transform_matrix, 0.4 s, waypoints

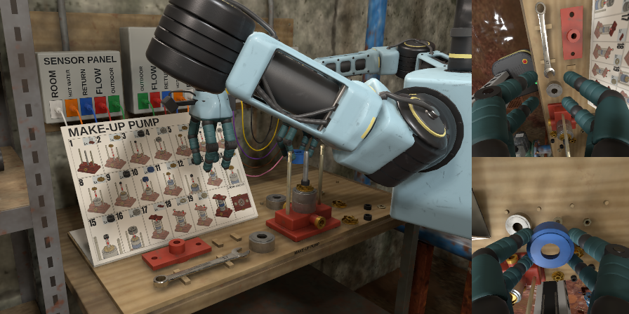R 490 -196 152, 1 0 -100, -32 -95 0, 39, tips 19 -27 130, 19 28 131, -19 28 131, -19 -29 131. L 423 212 236, 0 0 -100, 93 -37 0, 29, tips 19 23 131, 19 -23 131, -19 -23 131, -19 23 131. Base. Camera -110 757 464, 63 -73 -28, -76 -65 0
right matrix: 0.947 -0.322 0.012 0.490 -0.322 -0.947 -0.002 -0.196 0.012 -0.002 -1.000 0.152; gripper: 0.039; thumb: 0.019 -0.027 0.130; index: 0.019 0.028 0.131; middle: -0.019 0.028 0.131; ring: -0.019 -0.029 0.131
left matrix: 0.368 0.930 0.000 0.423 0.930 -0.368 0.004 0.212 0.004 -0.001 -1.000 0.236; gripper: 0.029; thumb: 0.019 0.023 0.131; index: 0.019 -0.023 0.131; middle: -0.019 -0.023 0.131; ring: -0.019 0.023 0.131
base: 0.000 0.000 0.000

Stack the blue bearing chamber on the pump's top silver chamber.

right matrix: 0.964 -0.267 0.006 0.408 -0.267 -0.964 -0.003 -0.080 0.007 0.001 -1.000 0.244; gripper: 0.025; thumb: 0.019 -0.014 0.126; index: 0.019 0.007 0.124; middle: -0.019 0.007 0.124; ring: -0.019 -0.006 0.123
left matrix: 0.368 0.930 0.001 0.423 0.930 -0.368 0.004 0.212 0.004 0.000 -1.000 0.236; middle: -0.019 -0.022 0.130; ring: -0.019 0.023 0.132
